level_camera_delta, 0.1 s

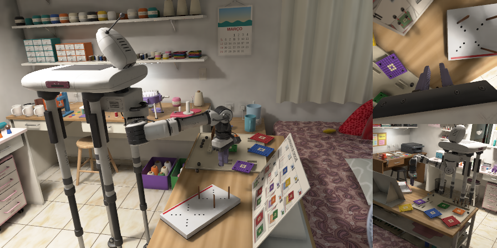R 138 595 1117, 1 100 0, -66 0 -75, 24. Base. Camera 723, -2 34 94, 100 5 0

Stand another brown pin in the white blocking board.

R498498557500494500500 B500500500
